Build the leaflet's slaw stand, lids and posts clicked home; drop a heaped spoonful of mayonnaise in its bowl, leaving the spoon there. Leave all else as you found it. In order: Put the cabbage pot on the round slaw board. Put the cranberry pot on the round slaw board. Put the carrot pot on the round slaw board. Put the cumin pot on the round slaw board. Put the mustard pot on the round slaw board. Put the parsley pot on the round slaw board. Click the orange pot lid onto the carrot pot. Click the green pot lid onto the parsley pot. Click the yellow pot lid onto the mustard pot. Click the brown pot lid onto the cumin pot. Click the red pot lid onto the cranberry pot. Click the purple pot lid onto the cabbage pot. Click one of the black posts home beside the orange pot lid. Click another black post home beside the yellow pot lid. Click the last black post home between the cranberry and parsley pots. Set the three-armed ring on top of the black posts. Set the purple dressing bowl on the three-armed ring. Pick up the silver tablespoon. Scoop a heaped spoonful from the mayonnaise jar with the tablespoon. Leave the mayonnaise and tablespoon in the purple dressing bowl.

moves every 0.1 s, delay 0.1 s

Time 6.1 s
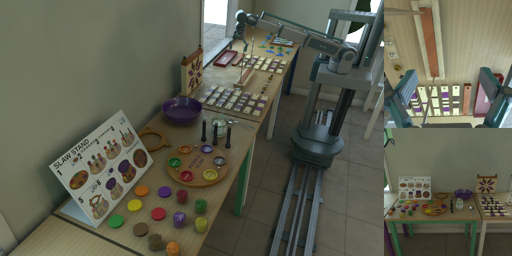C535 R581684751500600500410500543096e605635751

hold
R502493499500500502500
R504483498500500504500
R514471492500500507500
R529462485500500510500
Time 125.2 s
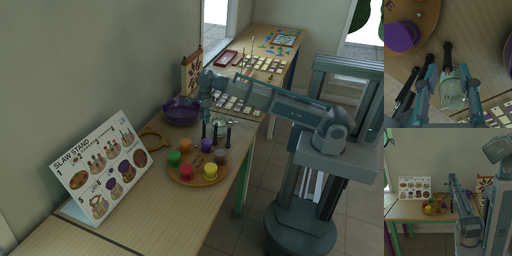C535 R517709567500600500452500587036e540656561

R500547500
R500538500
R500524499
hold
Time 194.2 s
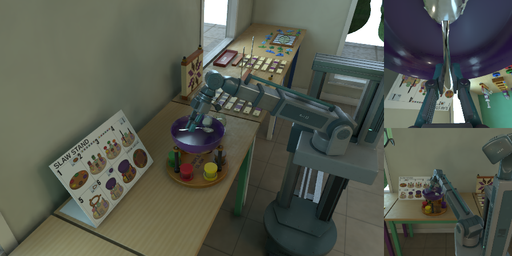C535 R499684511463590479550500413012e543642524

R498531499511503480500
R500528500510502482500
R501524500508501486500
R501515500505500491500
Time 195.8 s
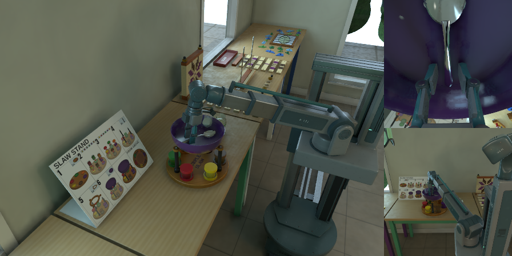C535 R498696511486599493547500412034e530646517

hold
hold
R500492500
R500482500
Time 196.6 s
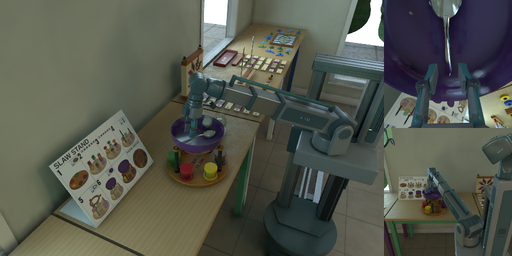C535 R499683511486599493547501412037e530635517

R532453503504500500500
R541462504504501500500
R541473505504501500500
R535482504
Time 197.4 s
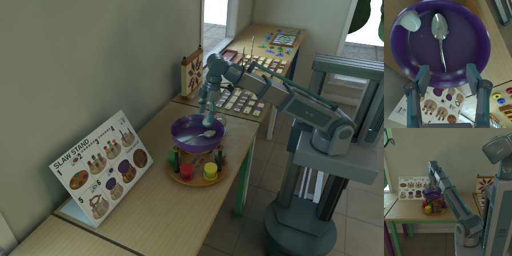C535 R516667513486599498546505412060e546622516

hold
hold
hold
hold
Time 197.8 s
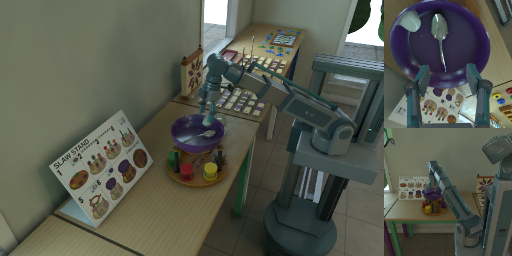C535 R516667513486599498546505412060e546622516

hold
hold
hold
hold
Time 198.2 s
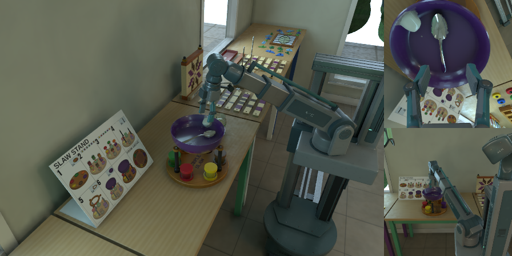C535 R516667513486599498546505412060e546622516

hold
hold
hold
hold
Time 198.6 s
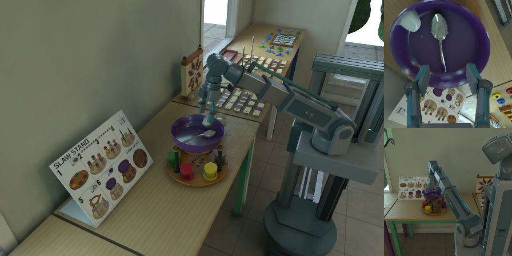C535 R516667513486599498546505412060e546622516

hold
hold
hold
hold
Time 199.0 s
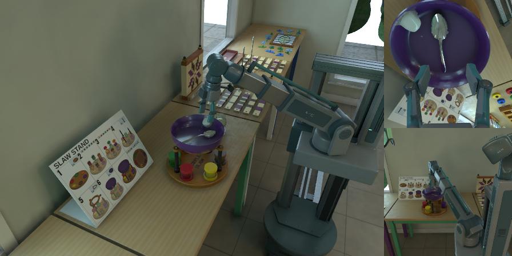C535 R516667513486599498546505412060e546622516

done
